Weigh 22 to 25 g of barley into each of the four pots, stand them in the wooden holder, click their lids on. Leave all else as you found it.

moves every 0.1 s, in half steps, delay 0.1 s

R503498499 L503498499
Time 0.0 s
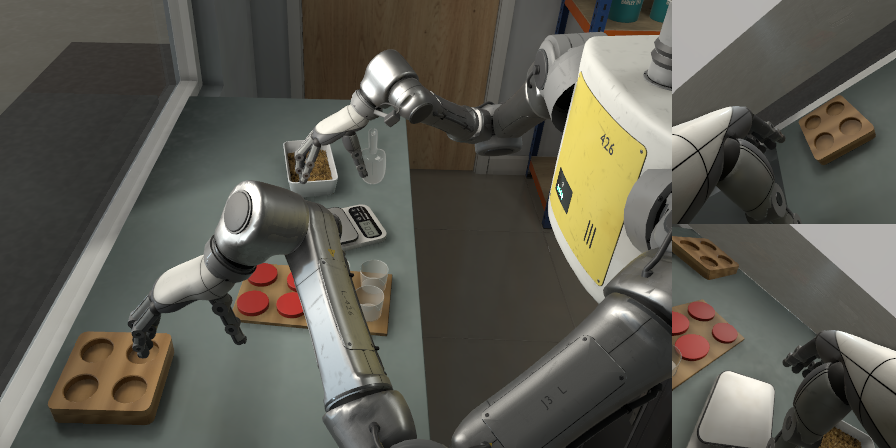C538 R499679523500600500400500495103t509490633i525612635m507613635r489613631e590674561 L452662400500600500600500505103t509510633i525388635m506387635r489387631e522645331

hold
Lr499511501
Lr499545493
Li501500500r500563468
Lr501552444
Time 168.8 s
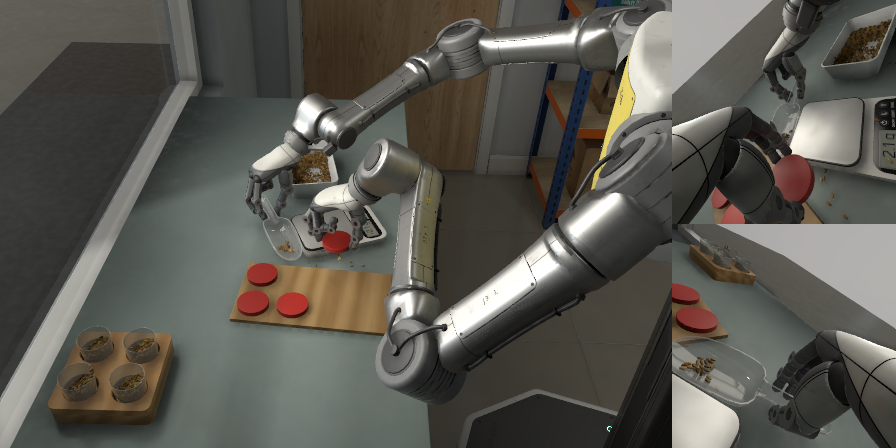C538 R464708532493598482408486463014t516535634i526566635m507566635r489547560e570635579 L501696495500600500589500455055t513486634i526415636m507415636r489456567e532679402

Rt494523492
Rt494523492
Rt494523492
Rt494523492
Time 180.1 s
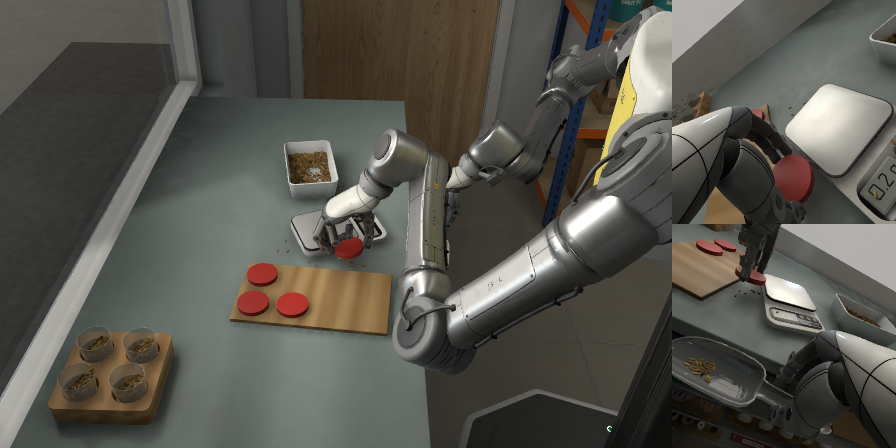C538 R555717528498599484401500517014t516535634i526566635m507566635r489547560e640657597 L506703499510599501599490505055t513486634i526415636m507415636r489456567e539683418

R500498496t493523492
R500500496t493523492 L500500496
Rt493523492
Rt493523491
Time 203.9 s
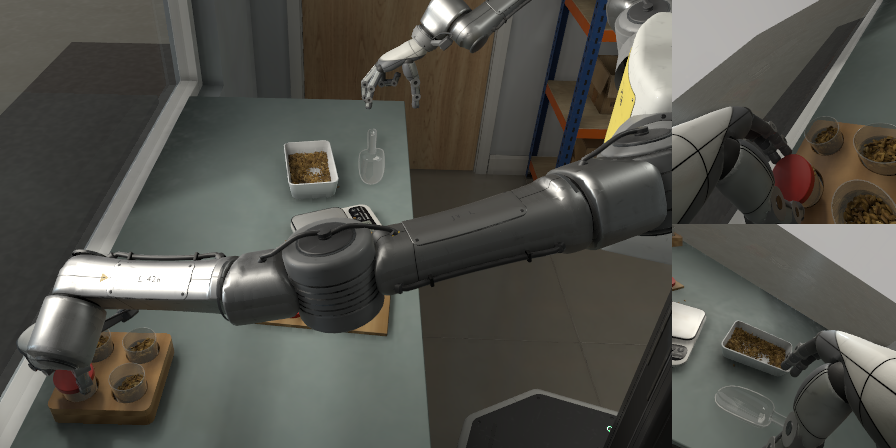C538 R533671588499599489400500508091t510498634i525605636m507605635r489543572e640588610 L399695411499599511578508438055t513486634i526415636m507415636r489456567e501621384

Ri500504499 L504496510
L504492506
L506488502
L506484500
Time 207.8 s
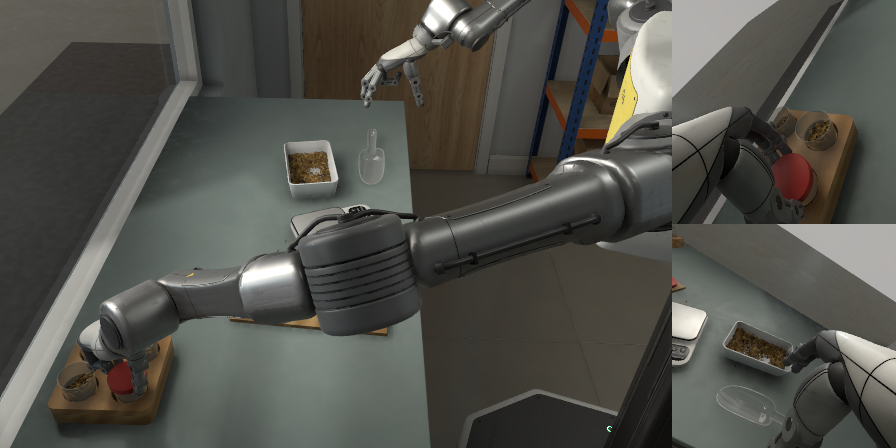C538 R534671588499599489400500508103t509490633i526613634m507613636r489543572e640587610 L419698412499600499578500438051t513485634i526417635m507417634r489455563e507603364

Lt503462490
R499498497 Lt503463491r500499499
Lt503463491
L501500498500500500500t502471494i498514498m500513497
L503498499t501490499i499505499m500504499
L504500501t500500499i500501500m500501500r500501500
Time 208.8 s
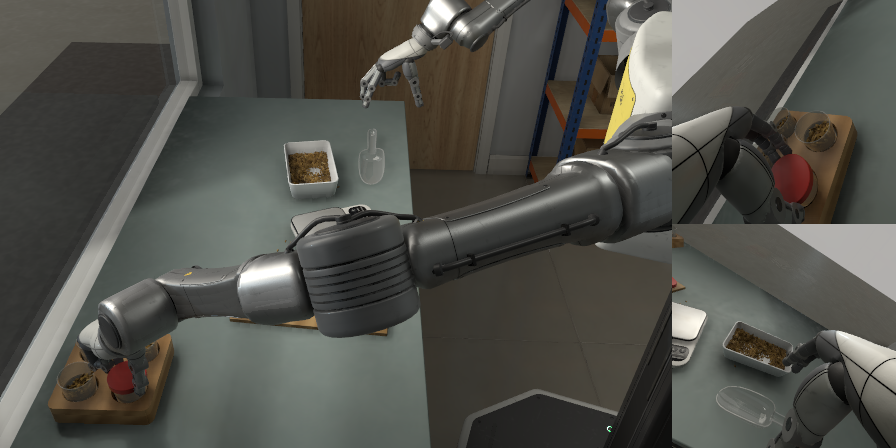C538 R533671588499599489400500508103t509490633i526613634m507613636r489543572e640587610 L419698413500600500578500437056t512488634i526415635m507415635r489455561e507603364

Lt499505500i500493500m500493500r500501503
Lt499507500i499491500m500490500r500501506
Lt499504500i499494500m500494500r500502507
Lt500501500r500501506
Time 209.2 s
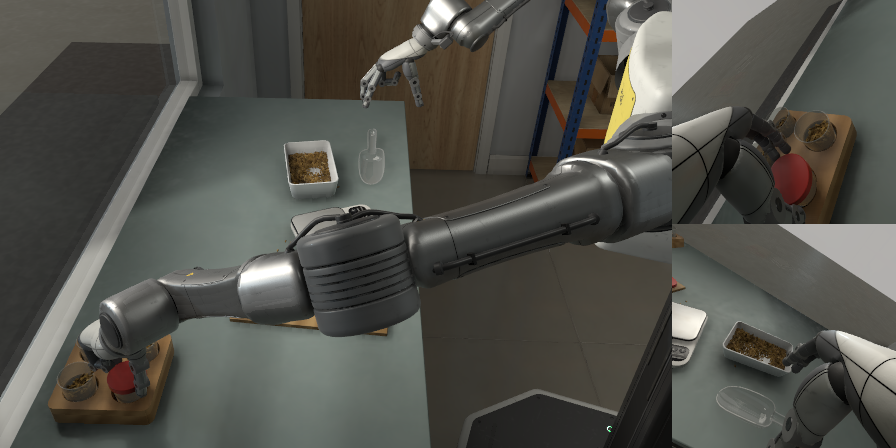C538 R533671588499599489400500508103t509490633i526613634m507613636r489543572e640587610 L419698413500600499578500437067t512492634i526409636m507408635r489456564e507602364

Lt500499500r500500504
Lr500500503
hold
hold
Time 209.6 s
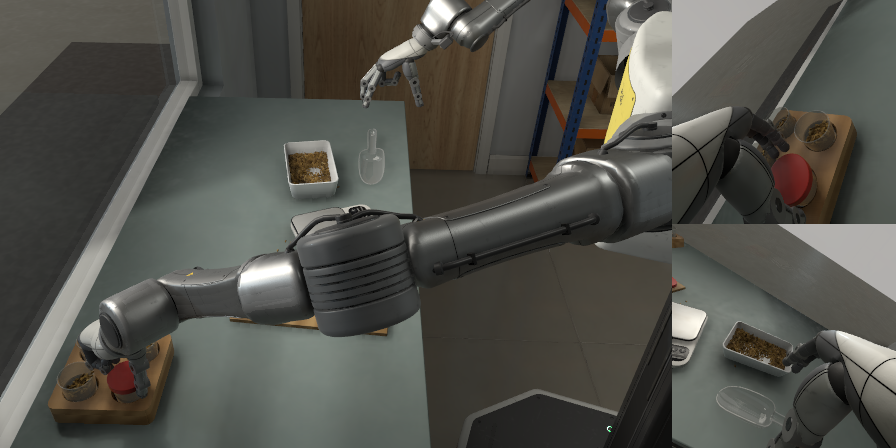C538 R533671588499599489400500508103t509490633i526613634m507613636r489543572e640587610 L419698413500600499578500437070t512492634i526406636m507406635r489457571e507602364

hold
hold
L503498497
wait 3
L504484501
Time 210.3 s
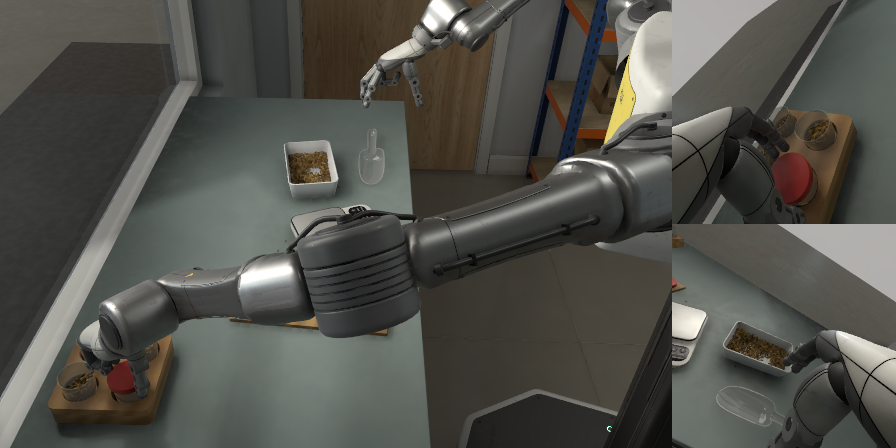C538 R533671588499599489400500508103t509490633i526613634m507613636r489543572e640587610 L419698412500600499578500437070t512492634i526406636m507406635r489457571e507602364

L506468502
L517454517
L531452536500502500500
L548472558500504500500
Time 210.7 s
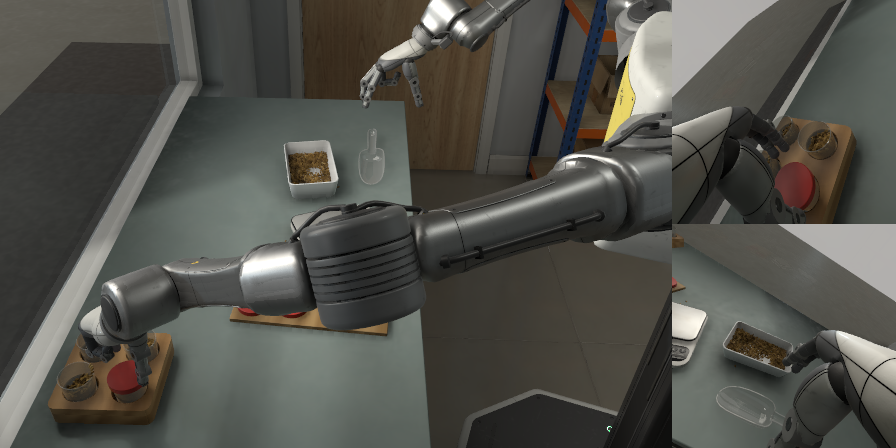C538 R533671588500599489400500508103t509490633i526613634m507613636r489543572e640587610 L421691415500600499578500437070t512492634i526406636m507406635r489457571e508598362

L562494572500504500500
L567506580501504498500
L567508580503504499500
L567506580503504499500
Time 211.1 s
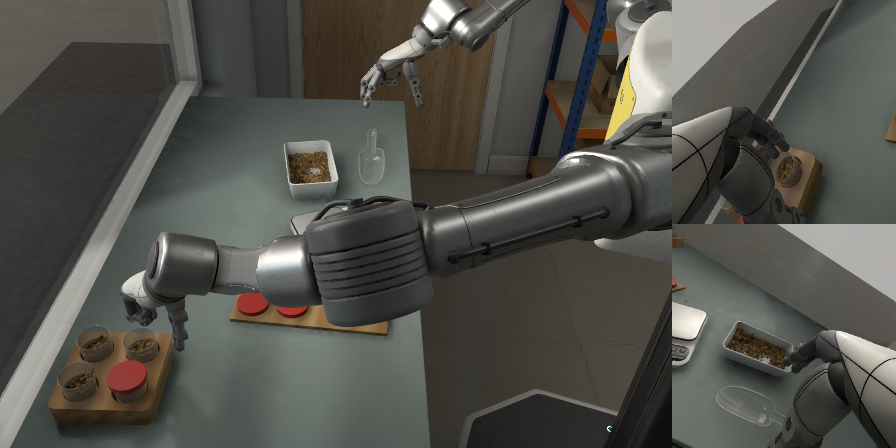C538 R533671588499599489400500508103t509490633i526613634m507613636r489543572e640587610 L433690431500600499576499435070t512492634i526406636m507406635r489457571e509596360

L567506580502504501500e491524512
Re496502500 L567506580500506500500e486522520
L565504580e486526525
L565506580501504498500e486530529
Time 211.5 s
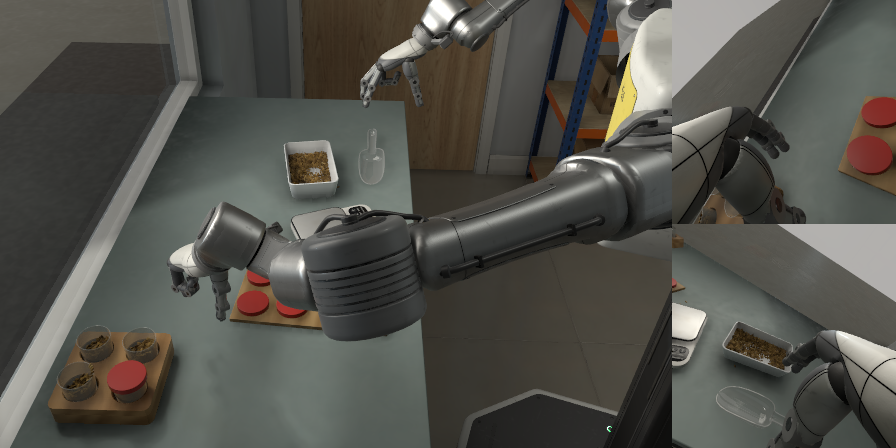C538 R534671588500599489400500508103t509490633i526613634m507613636r489543572e640587610 L448691448500600499574500433070t512492634i526406636m507406635r489457571e508601362

L562504576503504499500e485524533
L556524565503504499500
L543538549500504500500
L524540527
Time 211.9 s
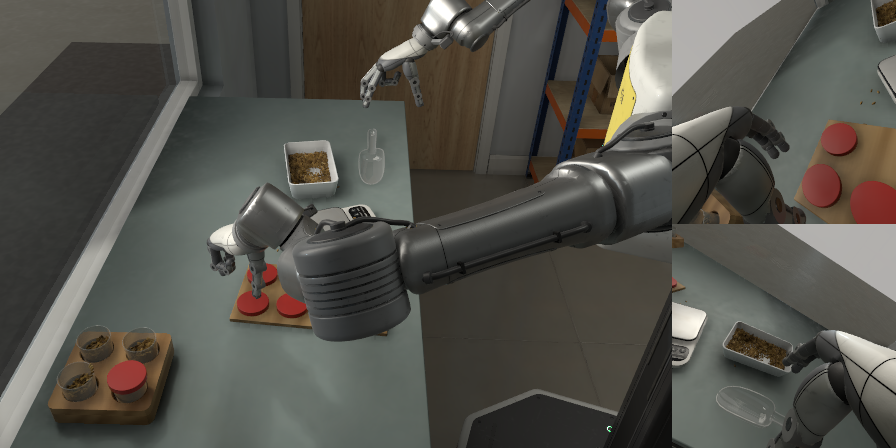C538 R533671588499599489400500508103t509490633i526613634m507613636r489543572e640587610 L460695464500600500572500431070t512492634i526406636m507406635r489457571e505608368

L508534507
L503518499
hold
hold
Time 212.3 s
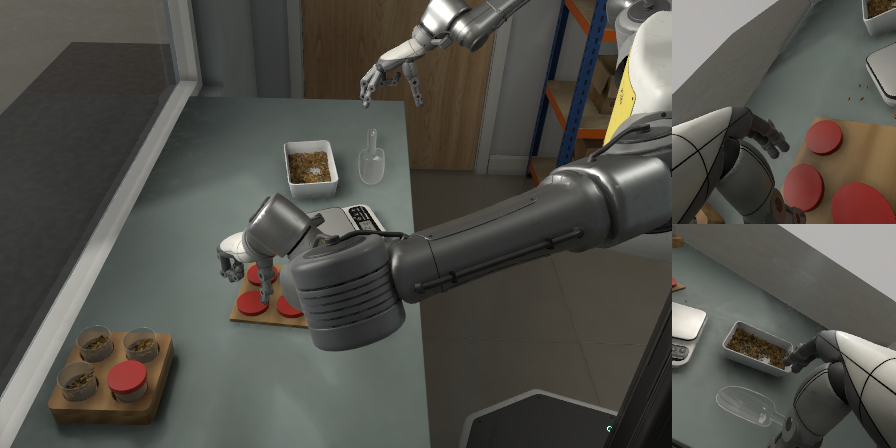C538 R533671588499599489400500508103t509490633i526613634m507613636r489543572e640587610 L462701466500600499572500430070t512492634i526406636m507406635r489457571e505614370

L501498498
L501500498
hold
L501500498
L499500497
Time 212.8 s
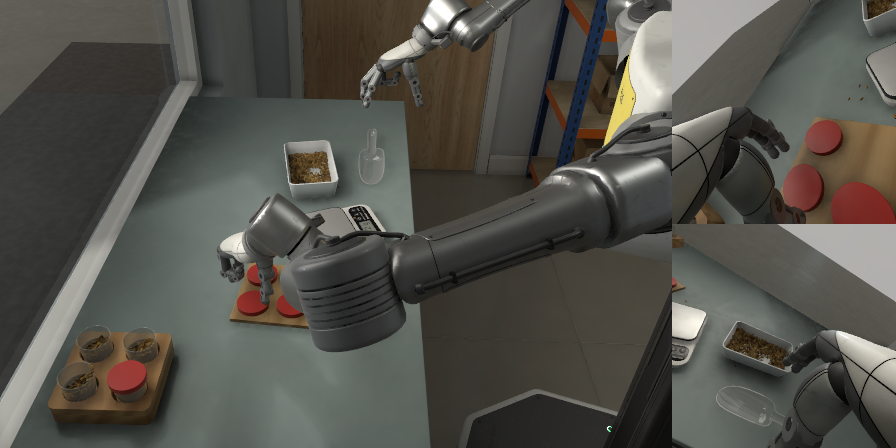C538 R533671588499599489400500508103t509490633i526613634m507613636r489543572e640587610 L462701466500600499572500430070t512492634i526406636m507406635r489457571e505615370

hold
hold
hold
L503508497502500501500
L503520497
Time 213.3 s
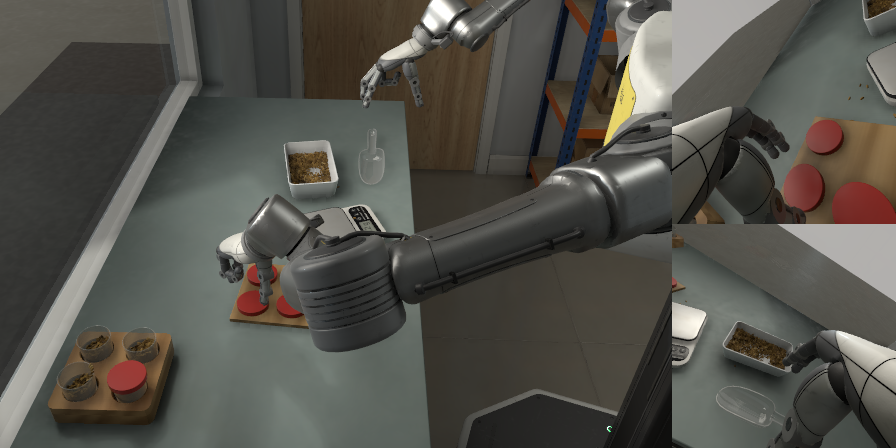C538 R533671588499599489400500508103t509490633i526613634m507613636r489543572e640587610 L461701466500600499572500430070t512492634i526406636m507406635r489457571e505615370

L501528496
L501530496
L503528499
L503524499
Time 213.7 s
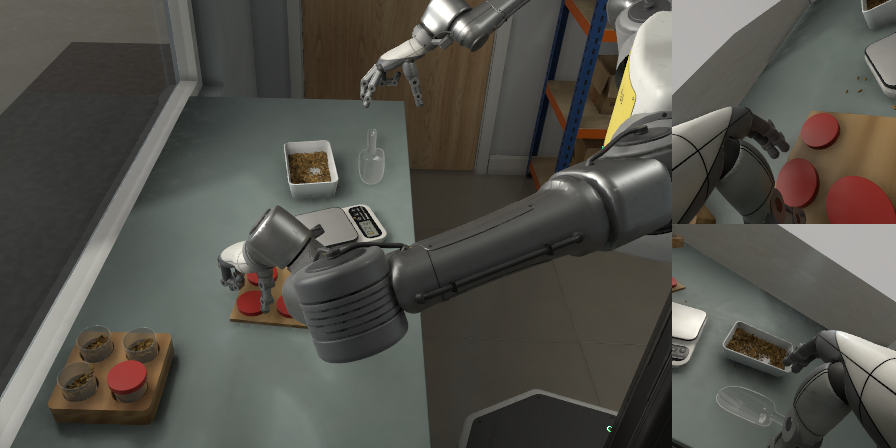C538 R533671588499599489400500508103t509490633i526613634m507613636r489543572e640587610 L462707466500600500572500430070t512492634i526406636m507406635r489457571e505619371

L503512499
hold
hold
L501500498
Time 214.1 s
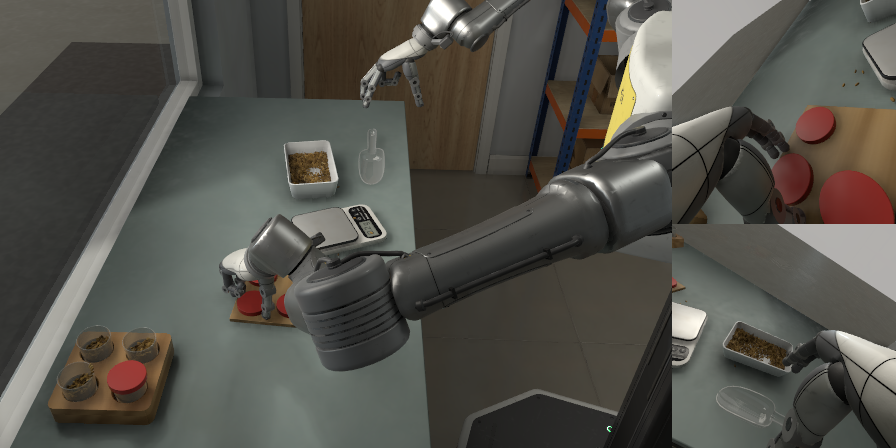C538 R533671588499599489400500508103t509490633i526613634m507613636r489543572e640587610 L462710466500600500572500430070t512492634i525406635m507406635r489457571e506622371

Lt500497500i500502500m500502500
Lt501494500i500505500m500505500
hold
Lt501495500i500505500m500500501
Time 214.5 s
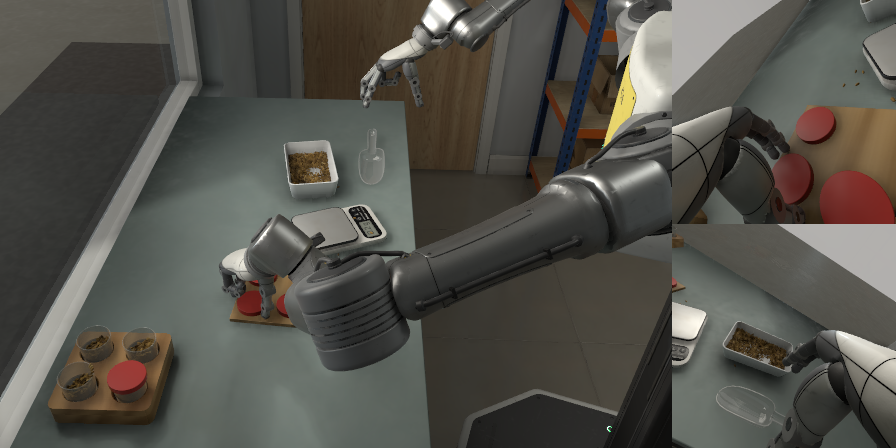C538 R533671588499599489400500508103t509490633i526613634m507613636r489543572e640587610 L462710466500600500572500430067t512490634i525407635m507407635r489457571e506622371

Lt501496500i500505500m500499500
Lt501496500i500505500
Lt501496501i500505500
Lt501496500i500505500
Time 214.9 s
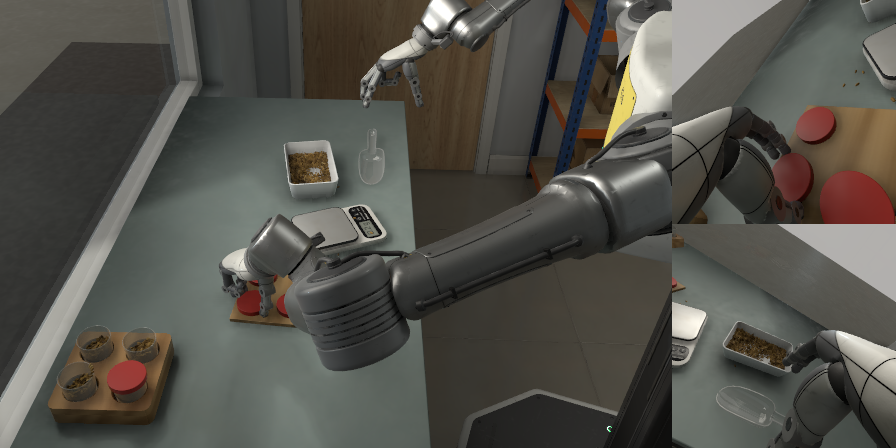C538 R533671588499599489400500508103t509490633i526613634m507613636r489543572e640587610 L462710466500600500572500430059t513485634i526413635m507407635r489457571e506622371

Lt500498500i500501500m500501500
Lm500502500r500500498
hold
Lt500497500i500501500r500499497
hold
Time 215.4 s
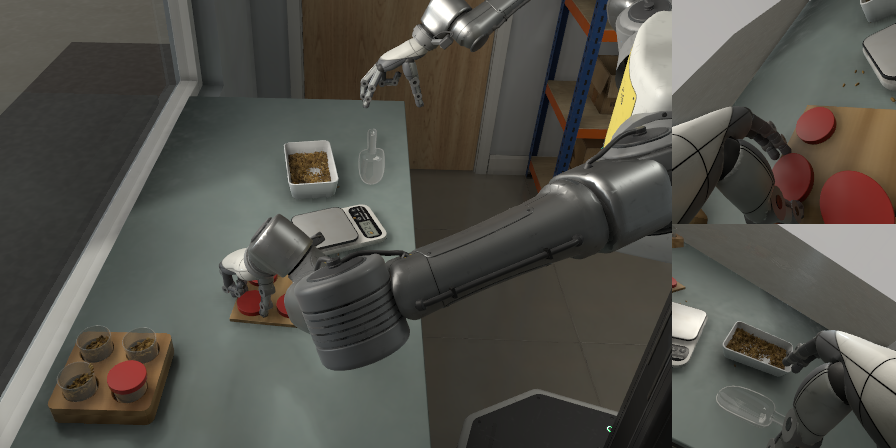C538 R533671588499599489400500508103t509490633i526613634m507613636r489543572e640587610 L462710466500600500572500430058t513485634i526413636m507408635r489457569e506622371

hold
L501488498
L501472498
L501446498i499502500m500501500e495458496
L497428492e493438495
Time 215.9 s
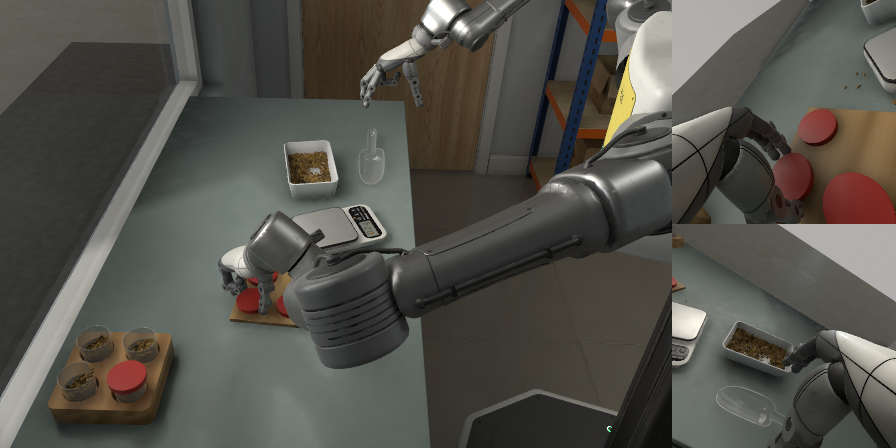C538 R533671588500599489400500508103t509490633i526613634m507613636r489543572e640587610 L461707466500600500572500430057t513484634i526413636m507409635r489456568e505620370

L474428474
L446442451501498498500i500503500
L428464437501496498500
L420486430500496500500
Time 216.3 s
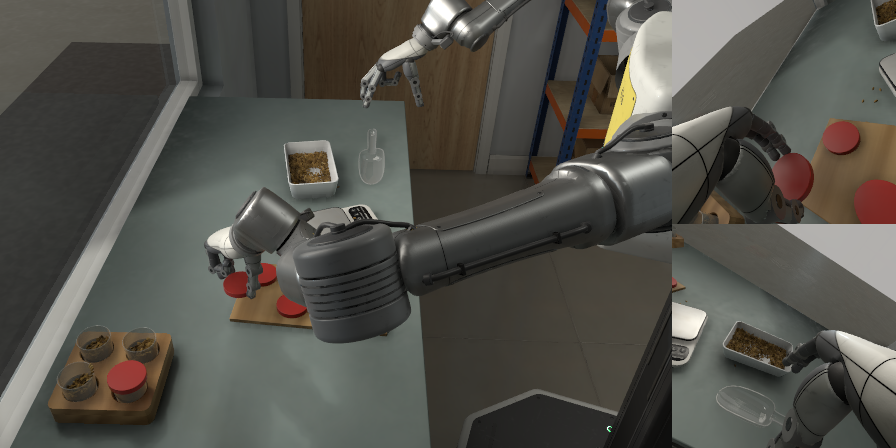C538 R534671588499599489400500508103t509490633i526613634m507613636r489543572e640587610 L456693460500600501572501431057t513484634i525413636m507409635r489456568e505607367

L417494426500496500500
L417494426500496500500e495470513
L417494426499496502500e490466524
L417494426497496501500e487474533
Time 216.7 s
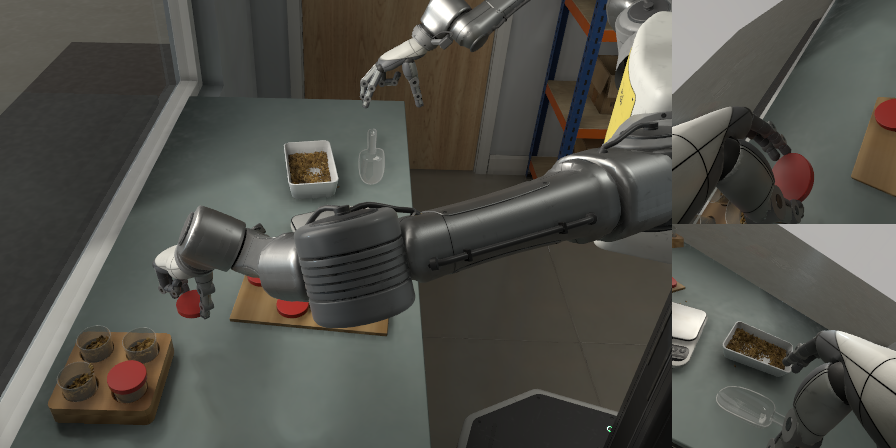C538 R533671588499599489400500508103t509490633i526613634m507613636r489543572e640587610 L437692445501600501574500433057t513484634i526413636m507409635r489456568e506600366

L417492426497494501500e485486537
L418492429
L417492428499496502500
L420496430498496499500
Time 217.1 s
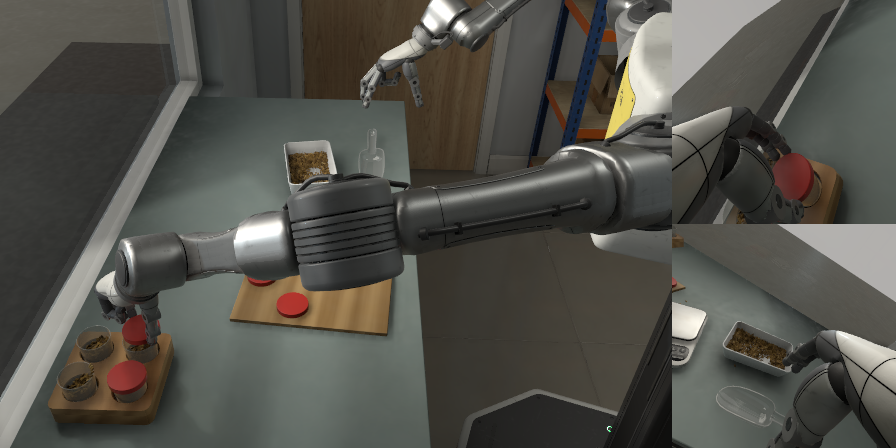C538 R533671588499599489400500508103t509490633i526613634m507613636r489543572e640587610 L419690429500600500576500435057t513484634i526413636m507409635r489456568e504597372

L424498431498496499500
L432498439
L457510457499498502500
L483522478
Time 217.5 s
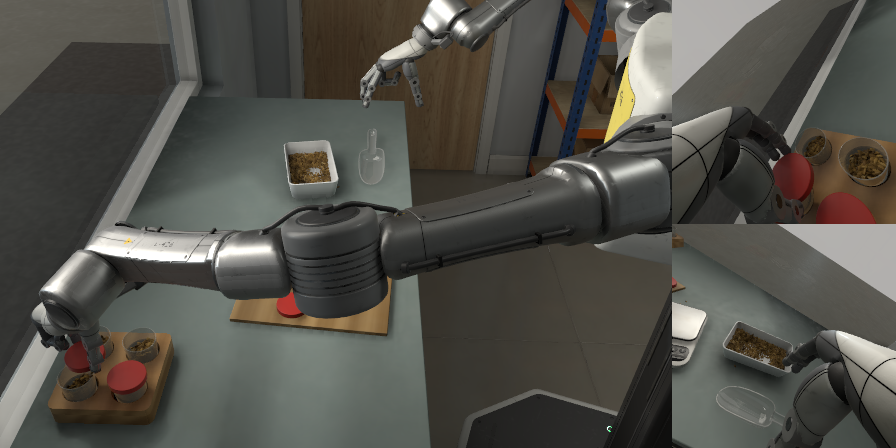C538 R533671588499599489400500508103t509490633i526613634m507613636r489543572e640587610 L401690415501600501577500437057t513484634i526413636m507409635r489456568e501611380

L497516492497498501500
hold
hold
hold
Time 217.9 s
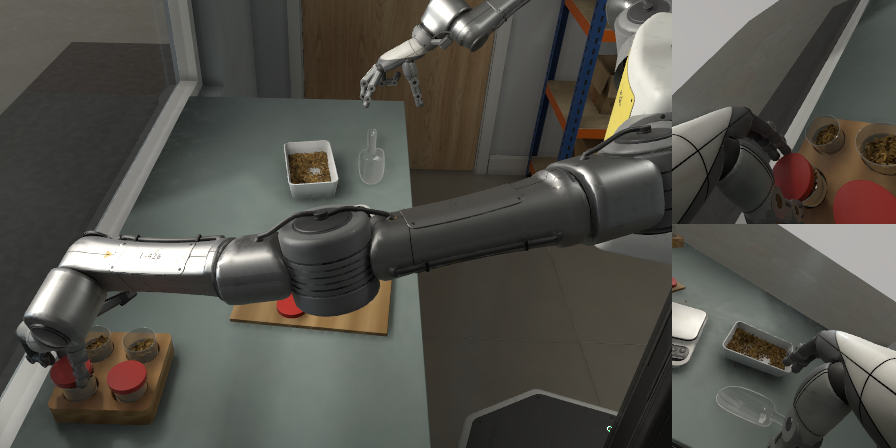C538 R533671588499599489400500508103t509490633i526613634m507613636r489543572e640587610 L398693412501600500578500438057t513484634i526413636m507409635r489456568e500617386

L504498500
hold
L506502500
L508508501
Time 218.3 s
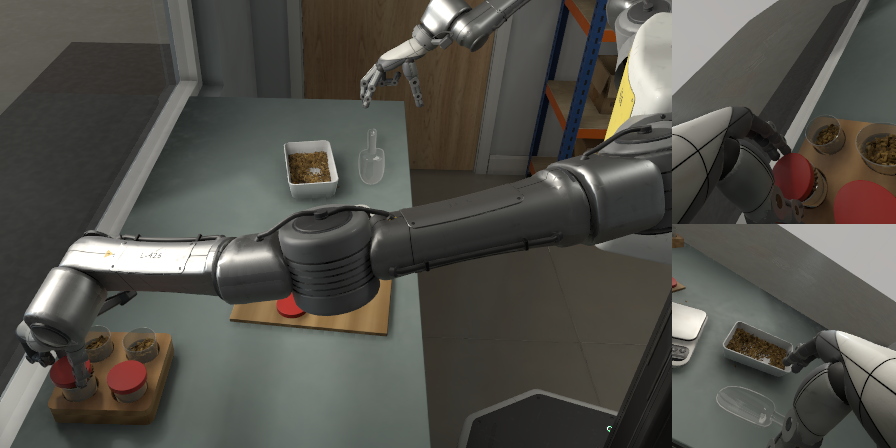C538 R533671588499599489400500508103t509490633i526613634m507613636r489543572e640587610 L398693412500600500578500438057t513484634i526413636m507409635r489456568e500617387

L507514503
L506518502
L506514500e500514526
hold
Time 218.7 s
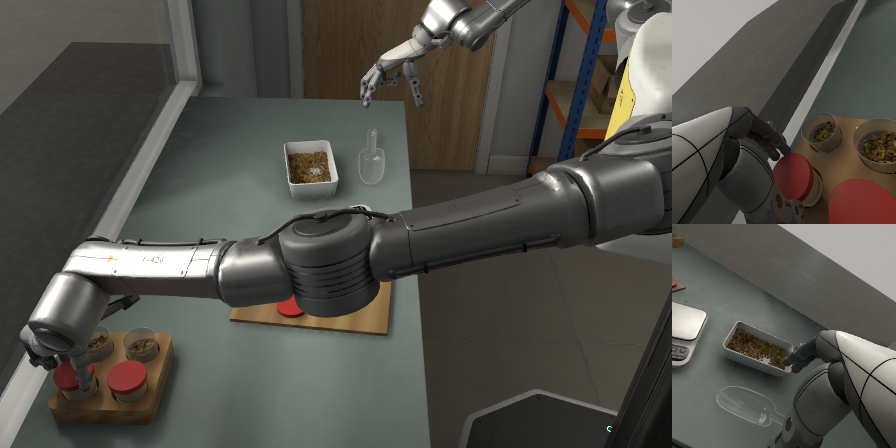C538 R533671588499599489400500508103t509490633i526613634m507613636r489543572e640587610 L398696412500600500578500437057t513484634i526413636m507409635r489456568e500620389

hold
hold
hold
hold
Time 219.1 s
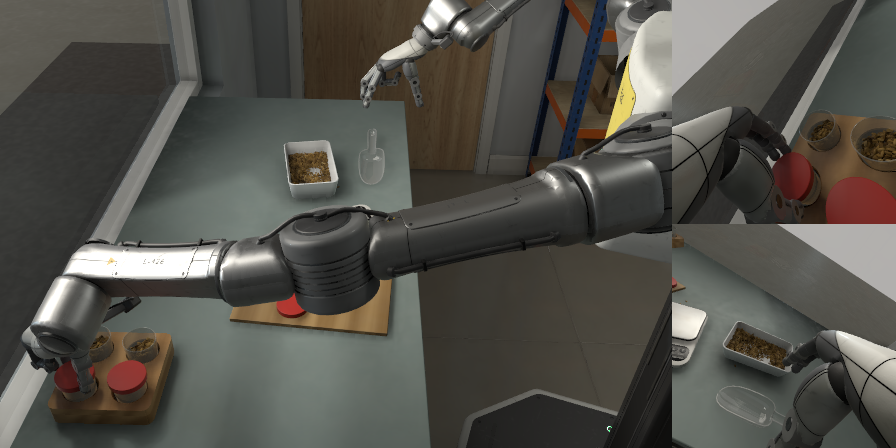C538 R533671588499599489400500508103t509490633i526613634m507613636r489543572e640587610 L399697412500600500578500438057t513485634i526413636m507409635r489456568e500620389

L505500498t500493499i500504499m500502499
L505504498t501482497i499510499m500508499r500500499
L507510498t502470493i499516497m500513497r500500497
L506512500t503465491i498519497m500514497
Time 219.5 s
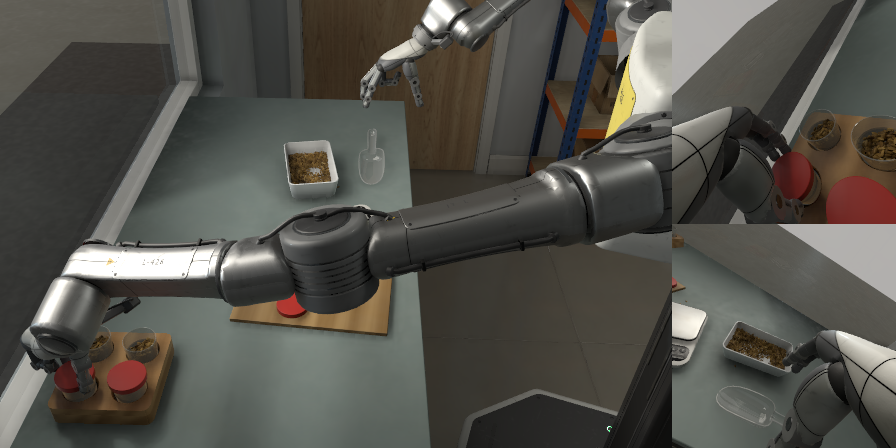C538 R533671588499599489400500508103t509490633i526613634m507613636r489543572e640587610 L398698412500600500578500438054t513483634i526414635m507412634r489456568e500620391

L506512500t503464490i498522496m500514497r500500497
L506514500t503464490r500499497
L506516500t503464490
Lt503464490r500499497
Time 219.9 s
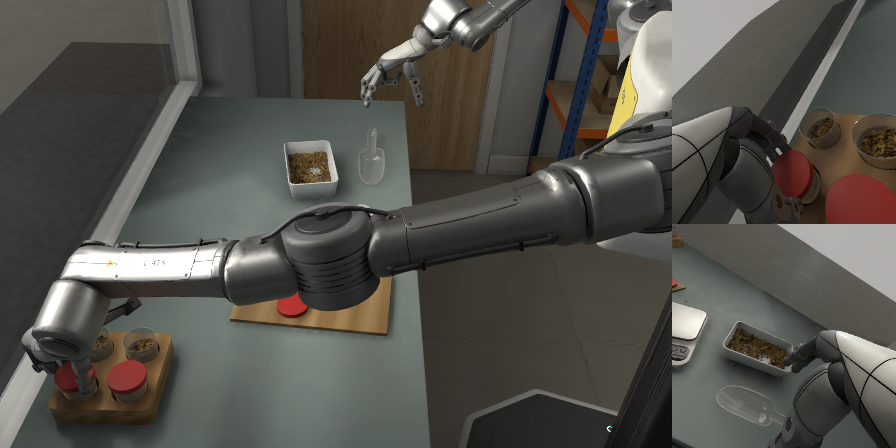C538 R534671588499599489400500508103t509490633i526613634m507613636r489543572e640587610 L398698412500600500578500438051t513482634i527414635m507415634r489455564e500622394

Lt503464490
L506514500t503464490r499499498
Lt503464490
Lt503464490
